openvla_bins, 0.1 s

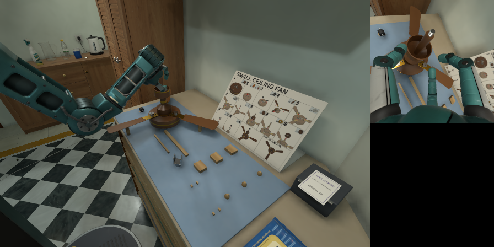R -102 -187 789, 30 10 95, 95 8 -31, 59, tips 0 -67 156, 21 12 152, -20 12 153. Base. Camera 566, -2 -81 -58

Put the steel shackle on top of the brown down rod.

129 130 128 128 127 124 92 128 131 128 128 128 128 128 128 128 128 128 128
